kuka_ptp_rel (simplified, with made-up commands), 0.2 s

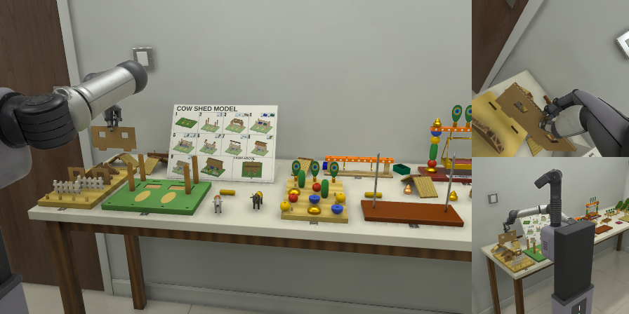R joints 104 19 72 78 -109 -62 67, 622 12 966, 1 0 -100, 100 1 1, 1, tips 12 31 104, 20 45 105, 6 46 105, -8 34 51. Torso joints 751. Base. Camera -631 -712 1296, 93 20 -32, 20 -98 -3

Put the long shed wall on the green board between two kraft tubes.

PTP_REL {A1 2.36, A2 9.22, A3 0.24, A4 8.93, A5 -0.36, A6 -1.45, A7 -1.22}
GRIP(0.0)
SET_thumb({thumb_x 1.4, thumb_y 0.8, thumb_z -0.6})
SET_ring({ring_x 0.0, ring_y 1.0, ring_z -0.9})
